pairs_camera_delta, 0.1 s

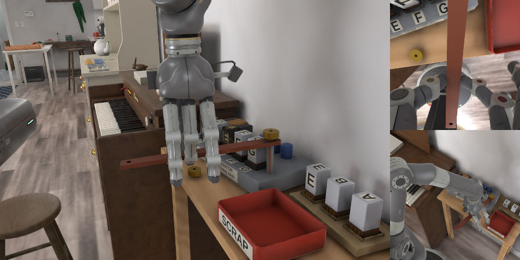R -12 38 611, 4 95 32, 13 31 -94, 18, tips 0 -25 175, 30 95 176, 0 17 178, -30 94 177. Camera 1130, -4 -95 -32

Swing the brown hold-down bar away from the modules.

position x=+2 y=+10 z=-8 rotation rx=-0.4 ry=-3.9 rz=-1.0 grip=-15 thumb thumb_x=+0 thumb_y=+9 thumb_z=-4 index index_x=+0 index_y=+1 index_z=+0 middle middle_x=+0 middle_y=-16 middle_z=-7 ring ring_x=+0 ring_y=+1 ring_z=-1
